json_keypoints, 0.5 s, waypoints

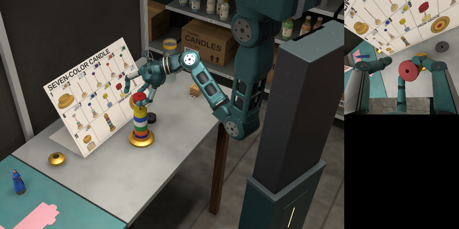R 440 153 219, 40 41 -82, -49 -66 -57, 53, tips 0 -34 153, 30 18 153, -30 18 153. Base. Camera -552 796 1114, 59 -48 -64, -62 -78 1
{"arm": {"points": [392.0, 104.4, 317.1, 457.9, 177.5, 239.4, 422.3, 129.2, 198.0], "thumb": [0.0, -33.8, 152.7], "index": [30.4, 17.6, 152.9], "middle": [-30.5, 17.6, 152.6]}, "base": [0.0, 0.0, 0.000]}

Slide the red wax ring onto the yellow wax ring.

{"arm": {"points": [391.8, 104.4, 290.5, 454.1, 172.5, 208.6, 425.9, 134.2, 175.7], "thumb": [0.0, -34.1, 152.8], "index": [16.4, 9.6, 147.9], "middle": [-16.5, 9.6, 148.6]}, "base": [0.2, 0.0, 0.000]}
